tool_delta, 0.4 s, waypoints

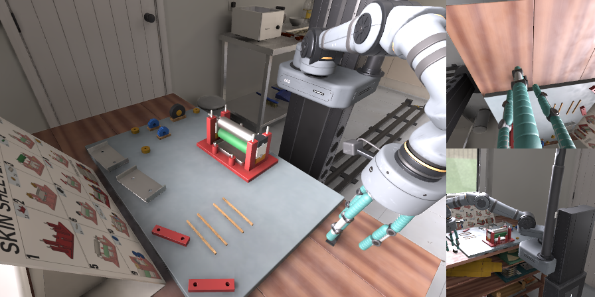R 264 420 297, -13 98 12, -22 9 -97, 60. Base. Camera 467, 2 60 80, 100 -3 0

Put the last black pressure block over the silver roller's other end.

R504502520500501501500 B500500500
